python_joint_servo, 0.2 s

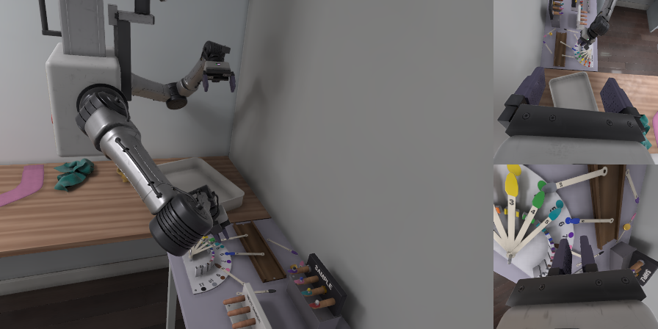R joints 53 66 -96 129 21 -64 -3, 386 -295 900, 48 -2 -88, 88 -7 48, 18. L joints 63 30 -30 114 -78 89 -19, 453 83 1306, -4 -80 -60, -100 8 -4, 94. Torso joints 436. Base. Camera 49 -1103 1614, 39 81 -45, 92 -36 14
right.servo_j([0.921, 1.157, -1.682, 2.244, 0.360, -1.115, -0.049])
right.gripper.move(0.018)
left.servo_j([1.095, 0.524, -0.526, 1.990, -1.368, 1.557, -0.333])
left.gripper.move(0.094)
torso.move(0.436)
base.move(0.000, 0.000, 0.000)

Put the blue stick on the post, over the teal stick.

right.servo_j([1.010, 1.118, -1.751, 2.194, 0.365, -1.143, -0.433])
